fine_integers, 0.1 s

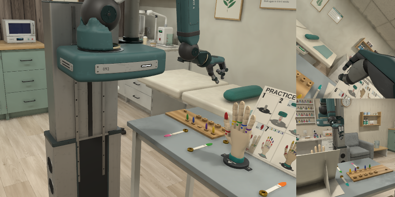R 46 547 298, 0 47 -88, 0 88 47, 7, tips 15 31 125, 15 62 125, 7 44 74. Base. Camera 890 -371 587, -79 53 -31, 54 84 5
4553,54708,29798,-20,-30452,-7588,665,1493,3135,12454,1528,6238,12524,653,4361,7431,0,0,0

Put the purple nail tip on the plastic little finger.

4476,54708,29805,-15,-30462,-7589,682,1493,3102,12451,1501,6252,12518,648,4366,7445,-4875,-3,15
